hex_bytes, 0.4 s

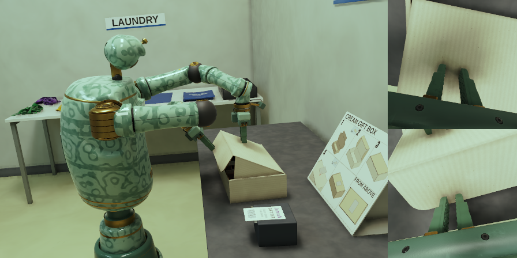R 32 505 1488, 61 79 0, 1 0 -100, 13. L 167 482 1488, -1 100 0, 2 0 -100, 24. Base. Camera 638, -2 27 96, 100 8 0

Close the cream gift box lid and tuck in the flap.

87D805886800800800E22800800800800800800C91800800800
